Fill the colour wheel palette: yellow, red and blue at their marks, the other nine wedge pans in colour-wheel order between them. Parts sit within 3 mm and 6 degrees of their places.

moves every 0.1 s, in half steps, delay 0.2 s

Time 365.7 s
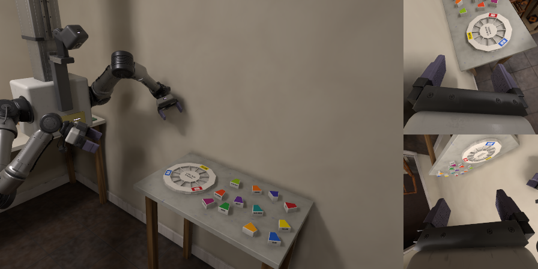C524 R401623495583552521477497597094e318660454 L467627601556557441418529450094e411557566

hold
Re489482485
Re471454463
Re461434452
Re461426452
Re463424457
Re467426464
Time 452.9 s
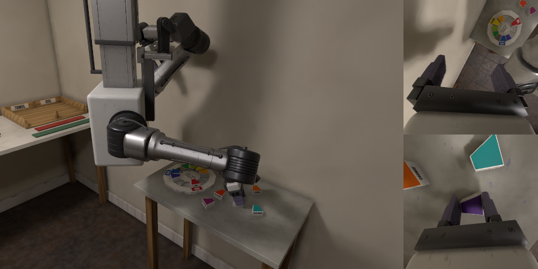C524 R552683491538592492479500402044e533600423 L449562599550587501471518406094e493525552

hold
R500482500500500500490e501480497
R500466500
R494452502
R484448508500502500500
R464450518500508500500
R438460529499514503500
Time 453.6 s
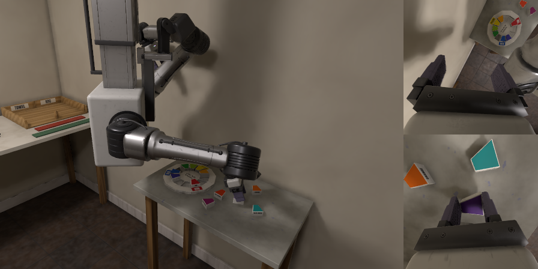C524 R551675491538592492479500402044e533594422 L449562599550587501471518406094e493525552

R409470543500520500500
R387480552500524500500
R376492558500526500500
R374498558500526500500e508528607
R374502558501526502500e499532618
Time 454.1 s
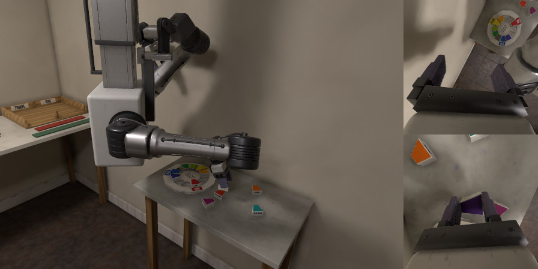C524 R528666501536592486463500407044e536594438 L449562599550587501471518406094e493525552

R376502558501526502500e489544619
R385506553500524500500e482530619
R398510548500522500500e477510615
R420518537500518500500e475518590
R438522529501512502500e476530563
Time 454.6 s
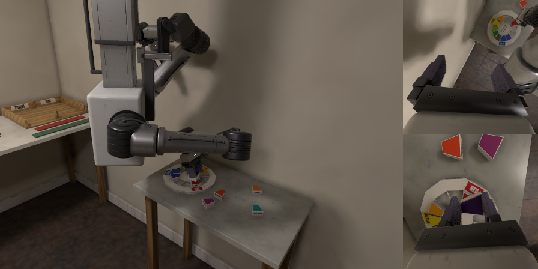C524 R496667515532592478443501418044e532602470 L449562599550587501471518406094e493525552

R458522518501508502500
R474520511500506500500
R489514506
R497508503
R500504500
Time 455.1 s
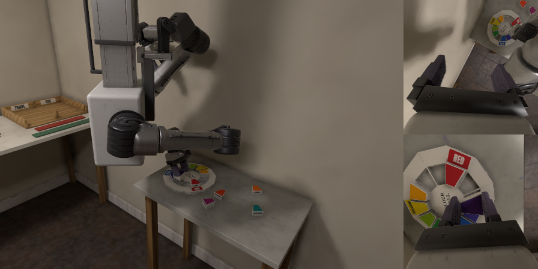C524 R483673521530592475435500424044e528608480 L449562599550587501471518406094e493525552

hold
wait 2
R502500499
R504504499
R504510499
R501516497
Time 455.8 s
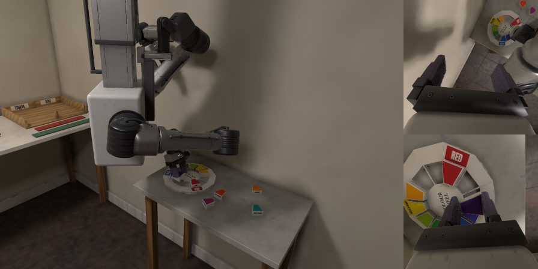C524 R483673521530592475435500424044e528608480 L449562599550587501471518406094e493525552

R499518498
R500520500
R500518500
R500516500
R500514500
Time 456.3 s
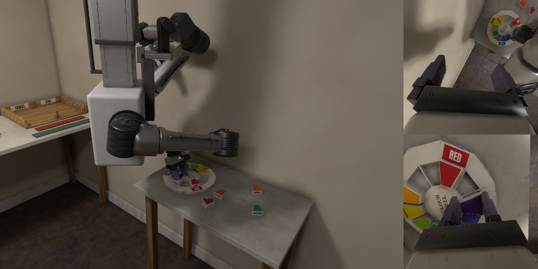C524 R484678521530592475435500424044e528611480 L449562599550587501471518406094e493525552

R500512500
hold
R500502500
hold
hold
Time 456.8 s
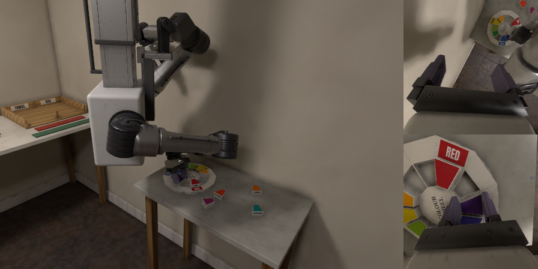C524 R484681521530592475435500424044e527612480 L449562599550587501471518406094e493525552

R500500500500500500515
hold
hold
hold
hold
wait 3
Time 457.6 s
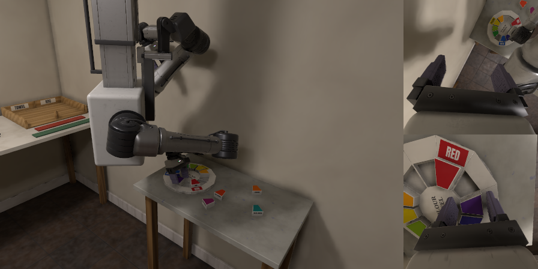C524 R484681521530592475435500424059e527612480 L449562599550587501471518406094e493525552

R500484500
R502466499
R510454492509502501500
R520450483521506501500
R537454465532510500500
R551464452539514502500
R565480436535520505500
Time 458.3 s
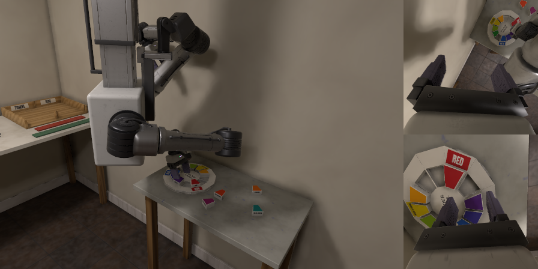C524 R486671519528595484433508426059e532605469 L449562599550587501471518406094e493525552

R572496426526524508500
R574510419507528508500
R574518417490530508500
R567522423473530509500
R555522431465526507500
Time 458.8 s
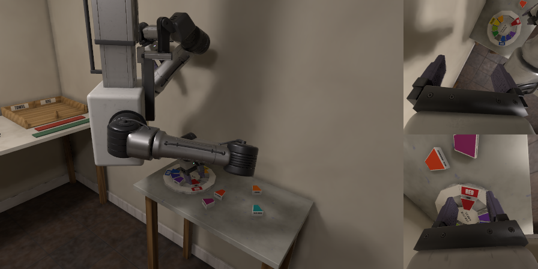C524 R505669500522598498418517445059e534602430 L449562599550587501471518406094e493525552

R540520449468520504500
R527518466473514502500
R517514480481508500500
R508508491489504499500
hold
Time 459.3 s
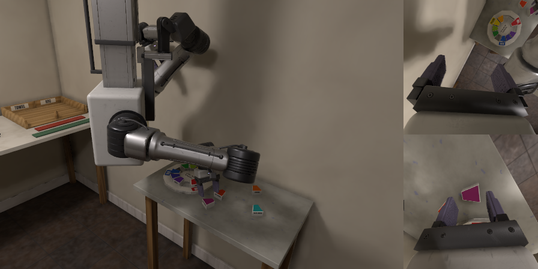C524 R517674486514594470409501459059e534601427 L449562599550587501471518406094e493525552

hold
R500500500
hold
R500504500
R500516500
R500528500
